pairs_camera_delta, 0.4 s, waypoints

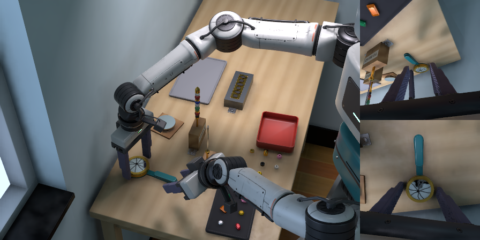R -121 124 1635, 2 70 72, -56 60 -57, 82. L -8 157 1491, -46 18 87, -71 52 -48, 52. Base. Camera 1279, -2 -70 -72

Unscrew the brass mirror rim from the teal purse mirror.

R: position x=+0 y=+0 z=+0 grip=-24 | L: position x=+0 y=+0 z=+0 | base forward=+0 left=+0 turn_left=+0.0
